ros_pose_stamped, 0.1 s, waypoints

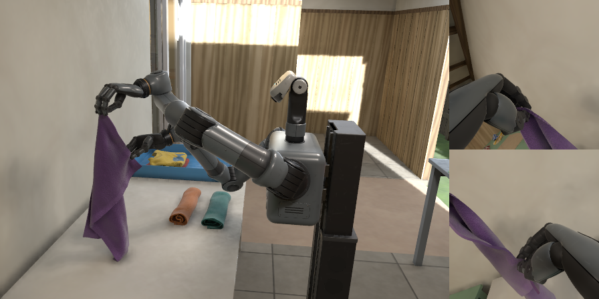R 608 5 1161, 29 86 -42, 95 -32 0, 0, tips 17 43 122, 24 56 125, 6 54 124, -13 49 121. L 661 98 1335, 41 50 -77, -50 -58 -64, 0, tips 17 -46 120, 25 -58 124, 6 -59 125, -13 -52 121. Base. Camera 157 1263 1605, 9 -95 -30, -99 -11 3
right_pose: {position: {x: 0.6077, y: 0.0049, z: 1.1613}, orientation: {x: -0.685, y: -0.493, z: -0.435, w: 0.313}}
right_gripper: {position: 0.0000}
right_thumb: {thumb_x: 0.0168, thumb_y: 0.0427, thumb_z: 0.1216}
right_index: {index_x: 0.0243, index_y: 0.0559, index_z: 0.1245}
right_middle: {middle_x: 0.0056, middle_y: 0.0542, middle_z: 0.1242}
right_ring: {ring_x: -0.0128, ring_y: 0.0492, ring_z: 0.1207}
left_pose: {position: {x: 0.6611, y: 0.0976, z: 1.3351}, orientation: {x: -0.883, y: 0.323, z: -0.114, w: 0.322}}
left_gripper: {position: 0.0000}
left_thumb: {thumb_x: 0.0169, thumb_y: -0.0459, thumb_z: 0.1197}
left_index: {index_x: 0.0245, index_y: -0.0583, index_z: 0.1239}
left_middle: {middle_x: 0.0056, middle_y: -0.0587, middle_z: 0.1248}
left_ring: {ring_x: -0.0131, ring_y: -0.0525, ring_z: 0.1210}
base: {forward: 0.0000, left: 0.0000, turn_left: 0.000}

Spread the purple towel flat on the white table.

right_pose: {position: {x: 0.6083, y: 0.0060, z: 1.1607}, orientation: {x: -0.685, y: -0.493, z: -0.435, w: 0.313}}
right_thumb: {thumb_x: 0.0211, thumb_y: 0.0700, thumb_z: 0.1073}
right_index: {index_x: 0.0223, index_y: 0.0362, index_z: 0.1155}
right_middle: {middle_x: 0.0056, middle_y: 0.0450, middle_z: 0.1199}
right_ring: {ring_x: -0.0128, ring_y: 0.0491, ring_z: 0.1208}
left_pose: {position: {x: 0.6615, y: 0.0976, z: 1.3345}, orientation: {x: -0.882, y: 0.325, z: -0.117, w: 0.320}}
left_thumb: {thumb_x: 0.0209, thumb_y: -0.0670, thumb_z: 0.1081}
left_index: {index_x: 0.0232, index_y: -0.0413, index_z: 0.1165}
left_middle: {middle_x: 0.0056, middle_y: -0.0477, middle_z: 0.1194}
left_ring: {ring_x: -0.0132, ring_y: -0.0529, ring_z: 0.1211}
base: {forward: 0.0000, left: 0.0000, turn_left: -0.001}
